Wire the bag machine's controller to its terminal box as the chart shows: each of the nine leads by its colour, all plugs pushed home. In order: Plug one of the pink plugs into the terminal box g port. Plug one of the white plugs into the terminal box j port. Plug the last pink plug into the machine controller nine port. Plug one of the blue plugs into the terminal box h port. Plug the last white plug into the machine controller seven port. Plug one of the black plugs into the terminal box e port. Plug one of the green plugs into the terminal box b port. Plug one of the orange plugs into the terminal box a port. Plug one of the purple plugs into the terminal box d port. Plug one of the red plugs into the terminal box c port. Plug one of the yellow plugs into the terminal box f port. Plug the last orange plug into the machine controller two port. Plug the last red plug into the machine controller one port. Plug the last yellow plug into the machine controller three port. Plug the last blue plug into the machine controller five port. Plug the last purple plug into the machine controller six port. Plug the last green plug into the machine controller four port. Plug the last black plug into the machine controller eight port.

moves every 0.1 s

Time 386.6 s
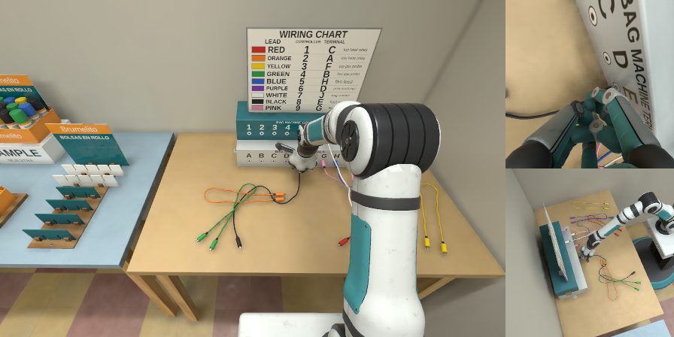C545 R548671416504594533598490517012t500524607i508494645m503509645r504493626l523509580e546552313 E500545

hold
hold
R501498500498498500500
R502497501496497500500
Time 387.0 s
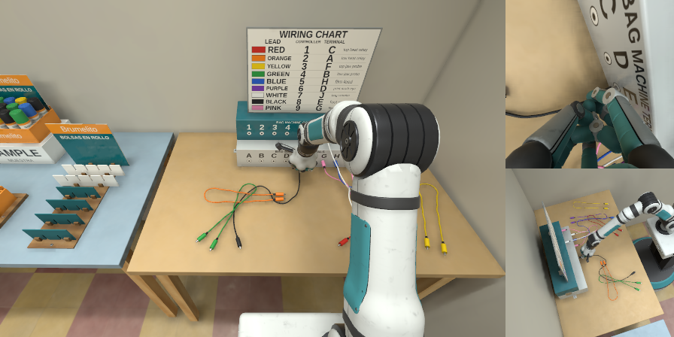C545 R548671416503595530598490520012t500524606i508494645m503509645r504493626l522509580e546552313 E500545

R502496502496497501500
R502496501496497501500i505503503m506501503
R501497501t500504493i509505504m510502504
R500498500499499500500t500504493i512507505m514503505
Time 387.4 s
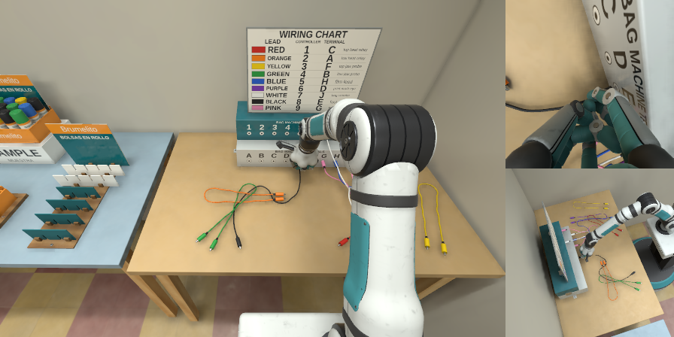C545 R548670416502597526597492523014t500524607i510495646m506510647r504493626l523509580e546554315 E500545

Rt500504493i513507504m515502504
Ri513507504m514501503
Rt500504492i511507502m512499501
hold
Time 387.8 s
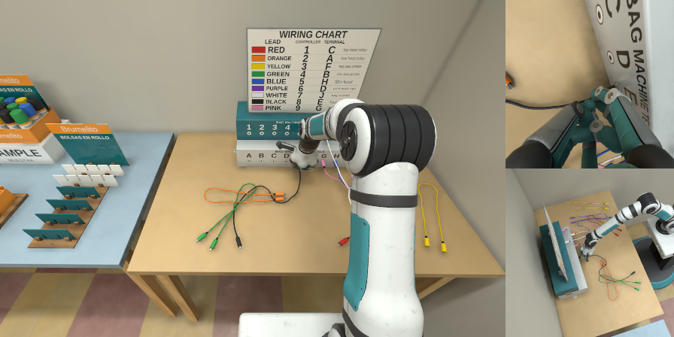C545 R548670416502597525597492524016t500524606i514496648m510512648r504493626l522509580e546554315 E500545

hold
R501498504
R501498505
R500498505
